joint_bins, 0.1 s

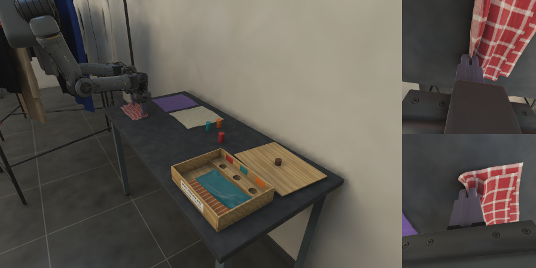R joints 11 -4 -19 76 -10 -88 -62, 465 -81 788, 0 0 -100, -100 -2 0, 2. L joints 10 -2 -16 78 -22 -88 -51, 461 99 788, 0 0 -100, -100 -2 0, 3. Torso joints 526. Base. Camera 16 -1452 1402, 47 74 -48, 85 -53 1

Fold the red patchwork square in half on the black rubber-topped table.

126 128 129 135 127 123 128 0 126 127 129 134 127 123 128 14 128 128 128 128
